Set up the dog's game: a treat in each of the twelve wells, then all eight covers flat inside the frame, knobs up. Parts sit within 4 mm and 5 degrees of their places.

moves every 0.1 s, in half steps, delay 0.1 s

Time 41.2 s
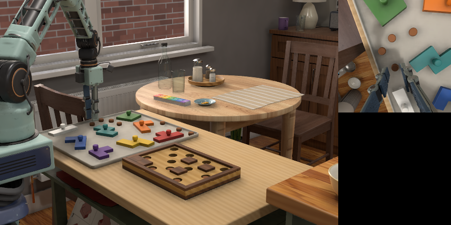C517 R425636692500600500564500423029e416515620

R500506500
R501514498
R501520498
R500520500
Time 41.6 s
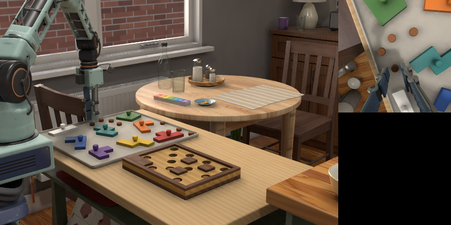C517 R425637692500600500564500423029e416516620

R500514500
R500508500
hold
hold
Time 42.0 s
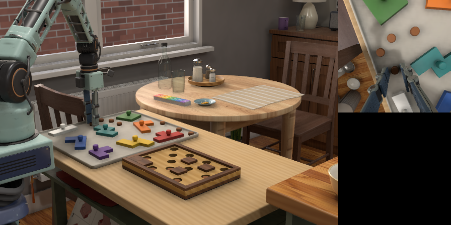C517 R425640691500600500564500423029e416518622

R500500500500500500486
hold
hold
hold
R501498498
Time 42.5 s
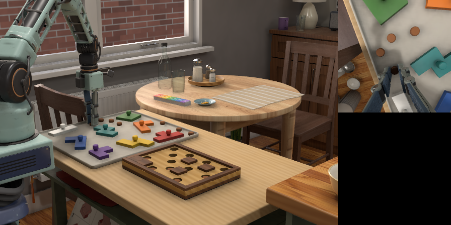C517 R425640691500600500564500423019e416518622

R506488492
R512472482500500500496
R530454460
R546446435
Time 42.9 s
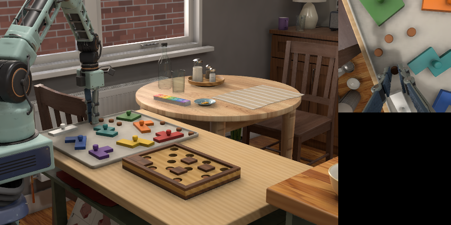C517 R426639690500600500564500423018e416515619

R559456419
R563474414
R561492413
R562498412497500501500
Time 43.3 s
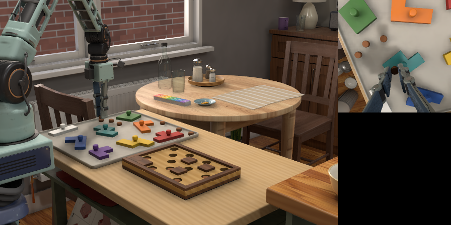C517 R438628674500600501564501423018e420504606

R565500411
R563500414
R562500412
R563500414
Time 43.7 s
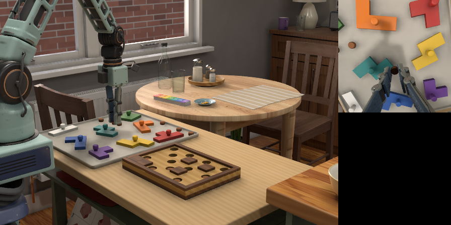C517 R452628654499600500564500423018e425499596

R564500413
R564500413
R561500413
R563500414
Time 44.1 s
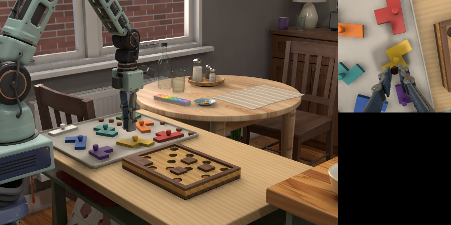C517 R466628635499600500564501423018e429496586

R563500414
R563500414
R563500414
R564500413
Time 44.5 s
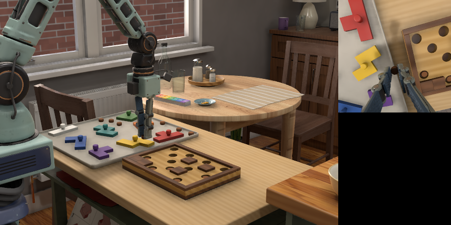C517 R479628617499600500564501423018e433495577

R562500412
R562500412
R563500414
R562500416
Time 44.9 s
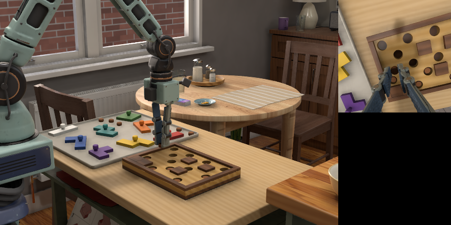C517 R493628597499600500564501423018e439496569

R560504418e533514462
R558510421
R543514440
R526514462
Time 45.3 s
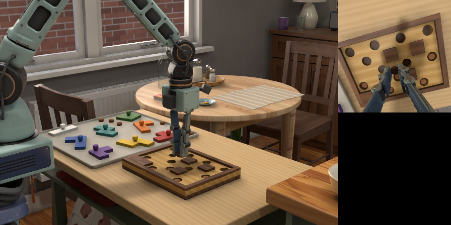C517 R507629579499600500564501423018e446499561

R512508482
hold
R502500501
hold
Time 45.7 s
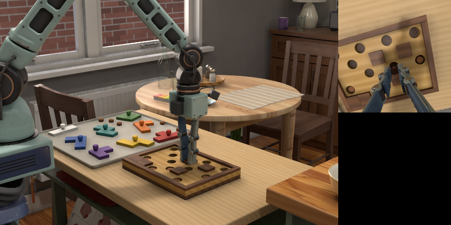C517 R510631574500600500564500423018e448501559

R499502502
R499510502
R501520503
R502524501
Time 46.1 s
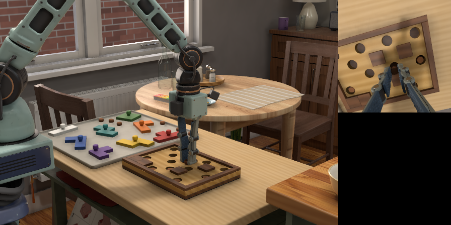C517 R510632574500600500564500423018e449501559

R502520501
R500510500
R500504500500498500510
R500502500500498500507
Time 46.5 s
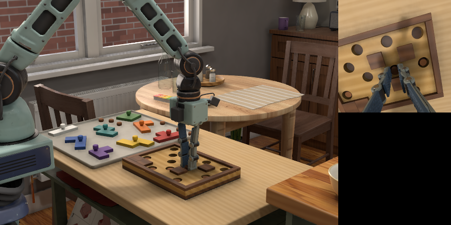C517 R510636574500600500564500423018e451503560

R500500500500500500500
hold
R499498502
R498486503
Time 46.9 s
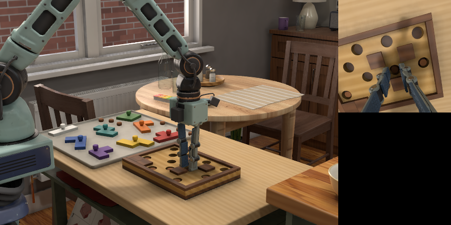C517 R510636574500600500564500423025e451503560

R495474511
R480470533500502500500
R465474556
R454484575500502500500
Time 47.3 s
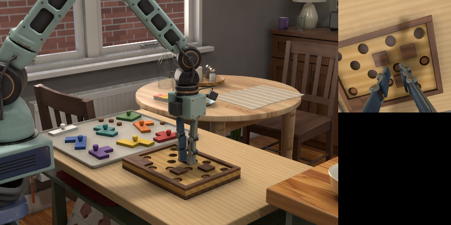C517 R509632578500600500564500423025e448500561

R449494586500504500500
R447500589
R445500588500504500504
R445500588
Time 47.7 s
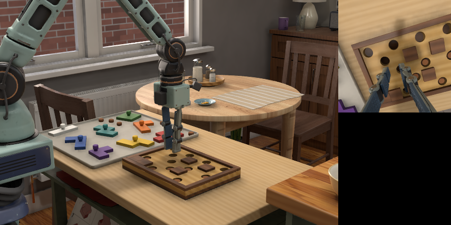C517 R498630596500600500562500422025e442497569

R446500591502504501500
R446500591
R446500591502504501500
R444500590500504500500
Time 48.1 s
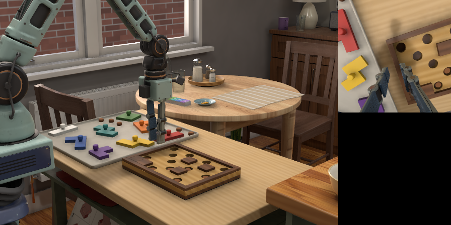C517 R486630615500600500560500420029e437497578

R445500588500504500500
R447500589
R446500591502504501500
R446502591
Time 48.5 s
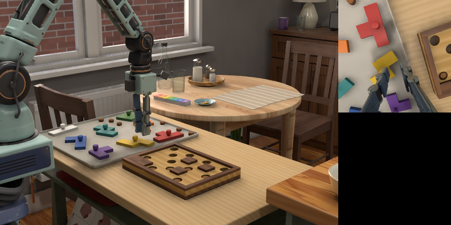C517 R474630635500600499558499418029e432498588

R445502588502504501500
R445500588
R446500591500502500500
R447500589500504500500
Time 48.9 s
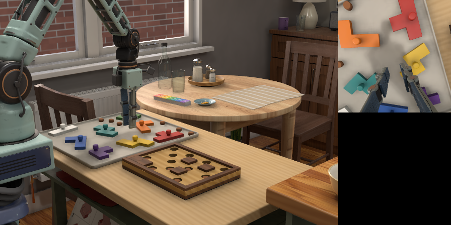C517 R463630652500600499555500417029e428502598

R446500591
R447500589503504499500
R447500589
R444502590502504501500
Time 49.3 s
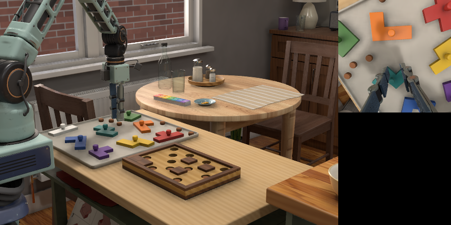C517 R450630674500600499553499415029e424508609

R446504591500504500500
R447516589500504500500
R451526580
R464528560503502499500
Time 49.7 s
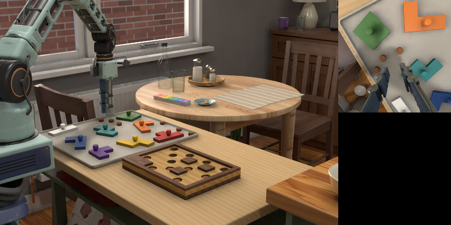C517 R437631694500600498551499414029e418518621

R478522540
R489512519
R497504505
hold
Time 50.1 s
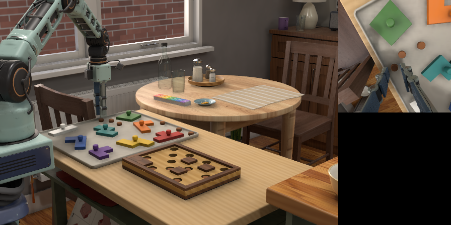C517 R431636703500600499550499413029e416526628

hold
hold
hold
R500510500
R500518500
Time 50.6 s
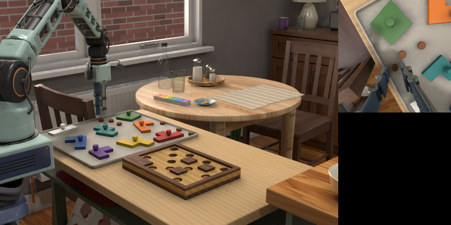C517 R432636703500600500550500413029e416525627

R500520500
R500516500e509510504
R500512500
R500512500499500502486
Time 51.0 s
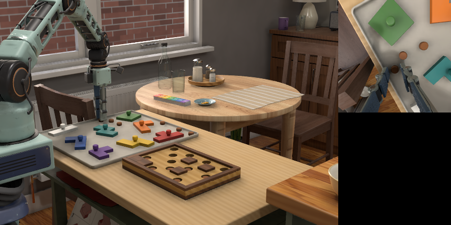C517 R432639704500600500550500413029e417527628

hold
hold
hold
R503508492
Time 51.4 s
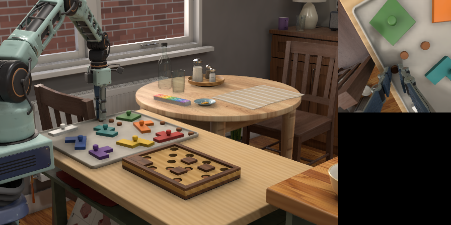C517 R431639704499600500550501413016e418528628

R510498482
R519482465
R536460440
R545442422
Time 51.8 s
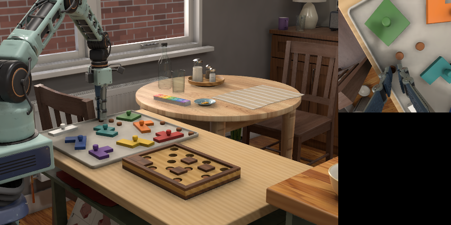C517 R433638700499600499550500413015e418524626

R551454411
R552476409
R554490409
R554496409
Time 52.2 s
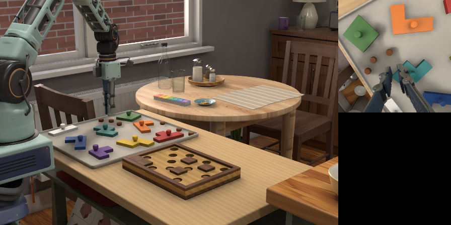C517 R444629682499600500550501413015e422510612

R552500409
R552500409498500499500
R552498409
R553500408
